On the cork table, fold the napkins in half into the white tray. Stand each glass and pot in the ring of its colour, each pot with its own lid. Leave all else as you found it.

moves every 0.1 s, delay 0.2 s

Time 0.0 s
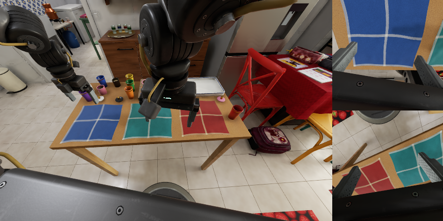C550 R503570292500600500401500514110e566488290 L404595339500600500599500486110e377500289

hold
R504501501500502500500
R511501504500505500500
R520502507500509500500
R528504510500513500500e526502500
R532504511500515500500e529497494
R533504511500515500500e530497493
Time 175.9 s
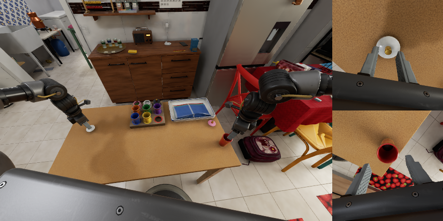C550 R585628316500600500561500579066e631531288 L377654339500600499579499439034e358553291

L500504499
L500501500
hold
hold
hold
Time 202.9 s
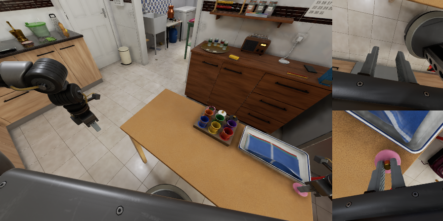C550 R652649261500600500599500515013e660558205 L413622319500600500579500439034e362536293

R483479529
R479482534
R478483536
R478483536
R478484536
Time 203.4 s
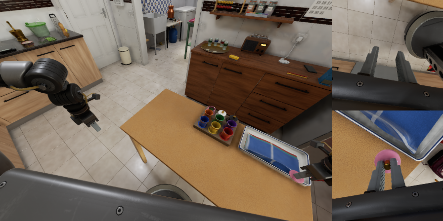C550 R643638274500600500599500515013e662554220 L413622319500600500579500439034e362536293

R477486536
R476488538e493484545
R475490539e488479549
R475492540e486481548
R475494540e484484546
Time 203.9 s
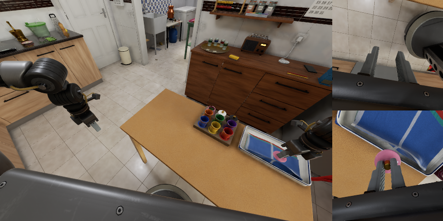C550 R631631294500600500599500515013e659545244 L413621319500600500579500439034e362535293

R474497540
R475498540
R474498540
R475498540
R475498540
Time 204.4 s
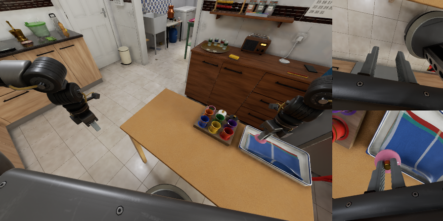C550 R617629315500600500599500515013e649539268 L413621319500600500579500439034e362535293

R475498540
R476499539
R476499539
R477499539
R477499539e465498532
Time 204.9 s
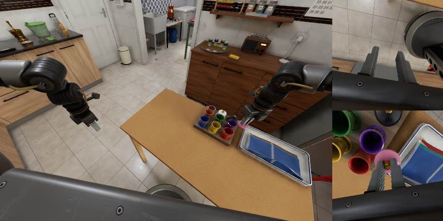C550 R604628335500600500599500515013e634538287 L414621319500600500579500439034e362535293

R477499539
R477500538
R476500539
R476500539
R477499539
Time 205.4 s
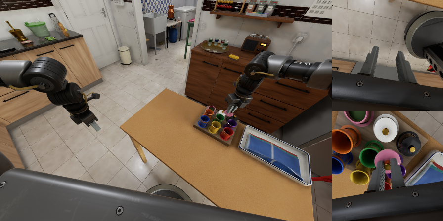C550 R592628355500600500599500515013e615539302 L414621319500600500579500439034e362535293

R477501538
R480506534
R485512527
R492518515
R497521506
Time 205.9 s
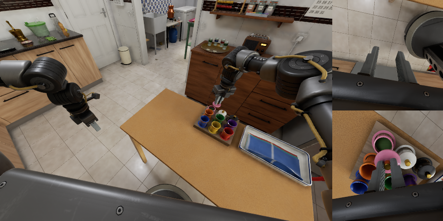C550 R581631373500600500599500515013e589546313 L414621319500600500579500439034e362535293

R501518501
R501514500
hold
R500502499
R500500500
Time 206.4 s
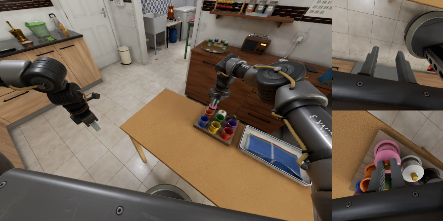C550 R580639375500600500599500515013e584552315 L413621319500600500579500439034e362535293

hold
hold
R500501499
R500503498
R500505499
R500505500
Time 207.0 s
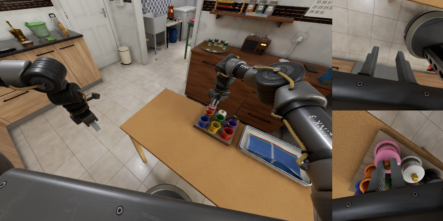C550 R580639374500600500599500515013e585552314 L414621319500600500579500439034e362535293

R500504500
R500504500
R500504500
R500504500
hold
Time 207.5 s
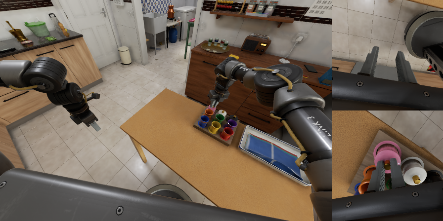C550 R580642374500600500599500515013e584554315 L414621319500600500579500439034e362535293

R500501499
hold
hold
hold
hold
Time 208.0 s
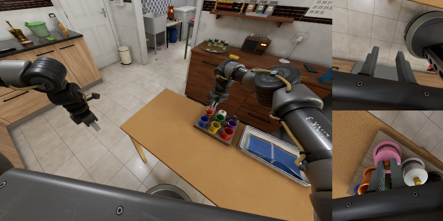C550 R580643374500600500599500515013e584554315 L414621319500600500579500439034e362535293

R500501500500500500521
hold
hold
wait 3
R500493500
R501485500
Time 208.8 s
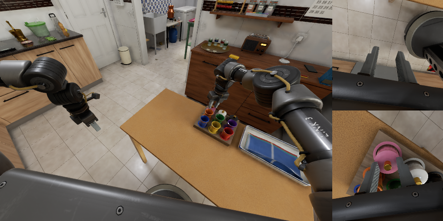C550 R580643374500600500599500515034e584555315 L414621319500600500579500439034e362535293

R501476500
R500471499
R500467497
R502469493
R507475481
